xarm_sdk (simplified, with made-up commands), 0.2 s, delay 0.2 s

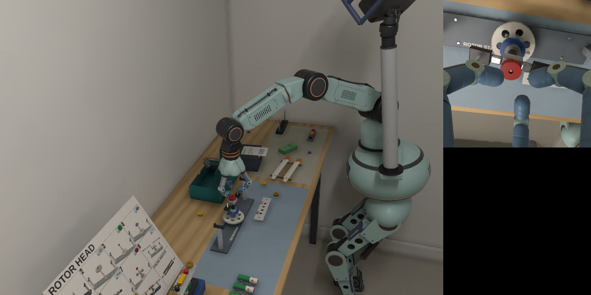R 435 494 144, 0 0 -100, -37 -93 0, 29, tips 0 -24 132, 18 11 131, -17 16 132. Base. Camera -10 1701 1040, 32 -81 -48, -94 -34 -6
arm.set_servo_cartesian([434.6, 493.7, 143.6, -179.9, 0.3, -21.9])
arm.set_gripper_position(176)
arm.move_thumb(0.0, -23.6, 131.9)
arm.move_index(18.3, 11.0, 131.5)
arm.move_middle(-16.6, 16.1, 132.1)
base.move(0.0, 0.0, 0.0)

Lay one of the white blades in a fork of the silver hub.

arm.set_servo_cartesian([419.6, 430.9, 156.4, -179.8, 0.2, 16.1])
arm.set_gripper_position(226)
arm.move_thumb(0.0, -27.2, 133.0)
arm.move_index(23.3, 13.4, 132.5)
arm.move_middle(-23.6, 14.1, 132.3)
base.move(0.0, -0.1, 0.0)
